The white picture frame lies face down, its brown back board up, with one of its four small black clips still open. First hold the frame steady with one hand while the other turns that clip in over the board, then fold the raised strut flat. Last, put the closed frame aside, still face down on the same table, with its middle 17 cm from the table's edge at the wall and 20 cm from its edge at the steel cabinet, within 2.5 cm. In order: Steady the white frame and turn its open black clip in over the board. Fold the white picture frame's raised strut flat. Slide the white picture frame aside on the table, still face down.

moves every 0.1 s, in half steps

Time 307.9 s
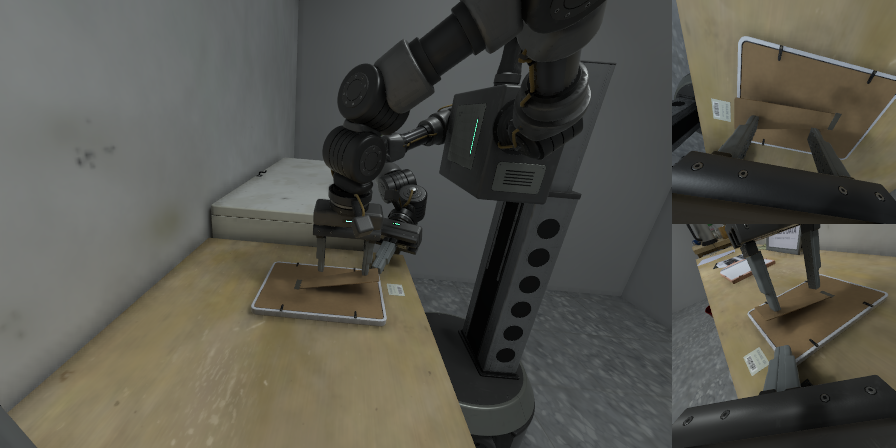C520 R525575389456546422413500549000e531531505 L509571375501599517400500504069e554461347

L518544499
L507532500
L500516500
hold
hold
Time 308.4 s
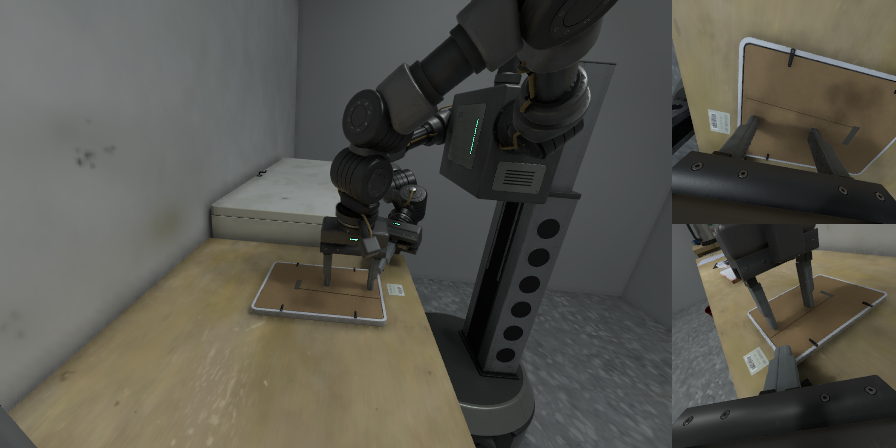C520 R526575389456546423413500549000e531531505 L511577375500599517400500504069e553465345

R500494500
R503476505503500498530 L499506498
R514448520 L488506500
R527424538502500499540 L470506501
R539410551500500500540 L442506504
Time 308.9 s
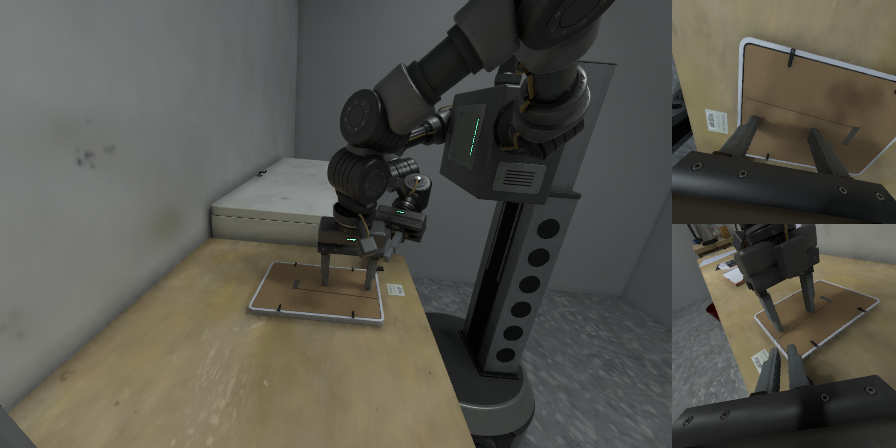C520 R528567393457547423413500549019e529529507 L509577375501598517400500504069e552465347

R546404559500500500540 L416506507
R544406560500500500540 L400506508
R541412555500500500540 L394506509
R530432543500500500540 L395506506
R518456527500500500534 L402506507
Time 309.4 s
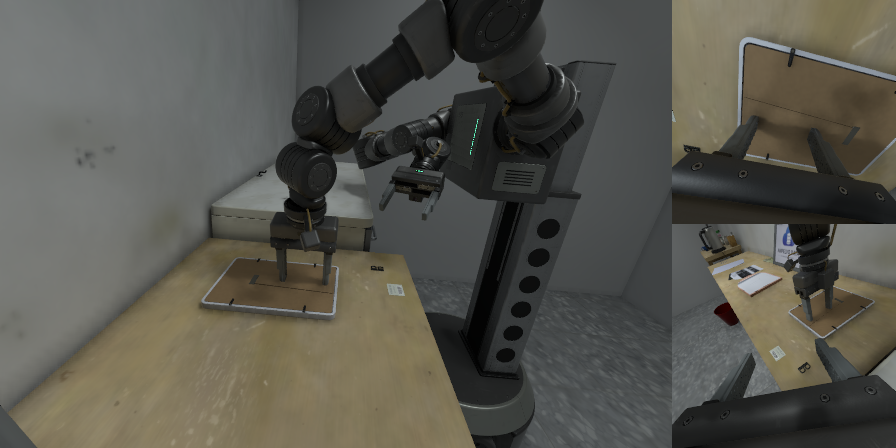C520 R538547406457547423413500549091e528530510 L488577377501599517400500504069e538468358

R508478514 L422506506
L446506506
L472506503
hold
hold
